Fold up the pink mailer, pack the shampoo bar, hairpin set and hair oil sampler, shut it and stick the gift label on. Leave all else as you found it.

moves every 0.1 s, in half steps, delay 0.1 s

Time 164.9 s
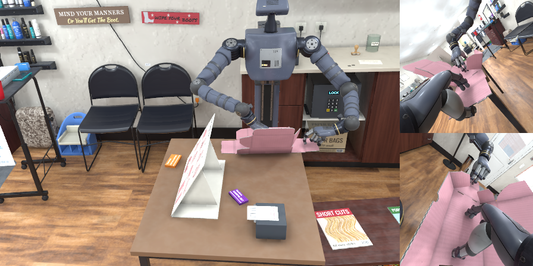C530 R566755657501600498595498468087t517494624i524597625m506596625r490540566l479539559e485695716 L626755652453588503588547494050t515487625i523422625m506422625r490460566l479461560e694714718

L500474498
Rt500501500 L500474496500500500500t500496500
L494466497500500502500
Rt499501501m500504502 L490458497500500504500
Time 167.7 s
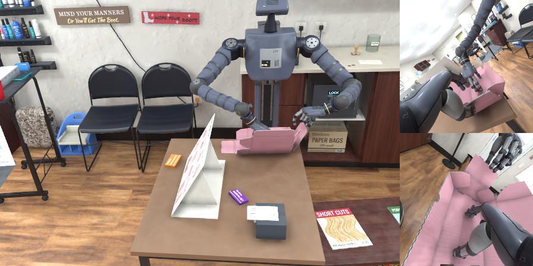C530 R566755657501600499594499467086t516496624i524597625m506598625r490540566l479539559e484695716 L616730652455589503589546494047t514484624i523422625m506422625r490460566l479461560e697707714

L545496492501500490500
L520454494501500486500e519462486
Rt494506500m501503501 L502454496499500488500
L498482496
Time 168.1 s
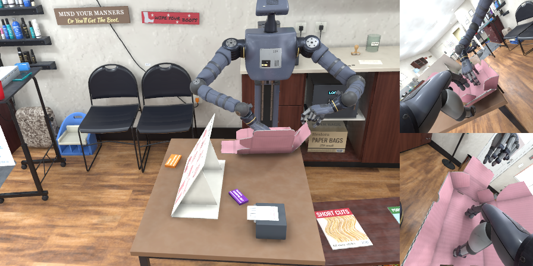C530 R566755657501600498594498467085t514497625i524597625m506597626r490540566l479539559e484695716 L623724652462592502592538494048t514484624i523422625m506422625r490460566l479461560e701702713

Rt496505500 L500500496502500498500
hold
Rt498504500 Lt501502500i500498500m500498500
R496514502 Lt501510500i500490500m500490500
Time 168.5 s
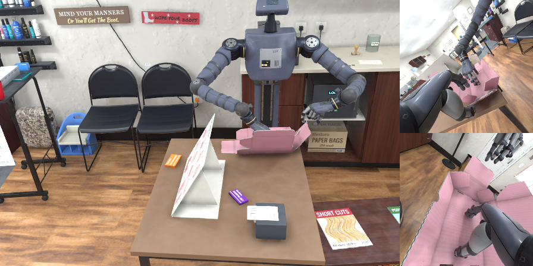C530 R566755657501600498594499467084t512498624i524597625m507597625r490540566l479539559e484695716 L623724652463593502593537494048t515485624i523422625m506422625r490460566l479461560e701701713

R496494504t500503500 L498502496t500518500i500482500m500482500
R490464505502502502500t501502501m500501501 L470496499500500498500t500516500
R481432508500508498500t503497500m500499500e469462509 L432486505500498496500i500491500
R461436516498518496500t503496500m499497499 L411490511501492488500
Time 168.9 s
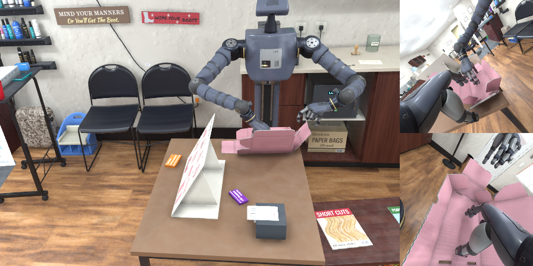C530 R564747658501600499594499465083t512500625i524597625m507599626r490540566l479539559e481691717 L616723652464593502593536495083t515502624i523404625m506404625r490460566l479461560e698702710

R444460522495526494500t503497500 L405500511500486480500
R436478522495528492500 L407510511500484476500
R436486522495530492500 L415514510501482474500
R438490522493530493500 L419518510501480474500
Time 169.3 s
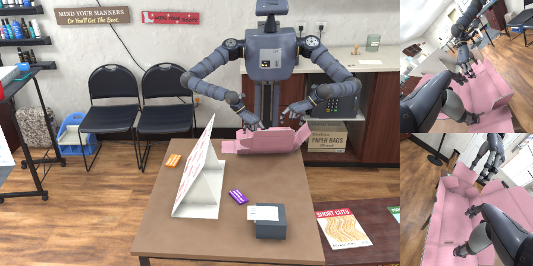C530 R551741663505600495584493446084t515497625i524597625m506597625r490540566l479539559e469687730 L596724654481598500598519506085t515503624i524403626m506404625r490460566l479461560e688701701

R438490522493530493500 L419520510501482474500
R436490522495530492500 L429538509502484478500
R436490522495528492500 L444564505500488484500
R438490522495528492500 L468584505499492490500e470524501
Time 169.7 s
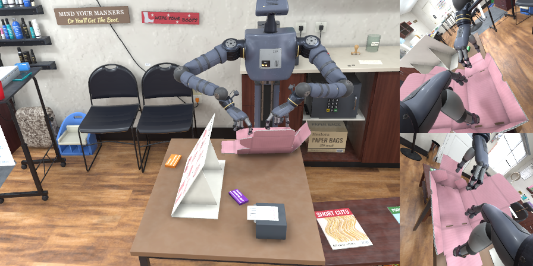C530 R536738668509599488569485429084t515497625i524597625m506597625r490540566l479539559e460683746 L581733656498600500598502518085t515503624i524403626m506404625r490460566l479461560e675702695

R440490522495530494500 L490590503
R448492519495526494500 L502582502500500500500
R457492516495520494500 L502568502
R473496511498512496500 L500548498
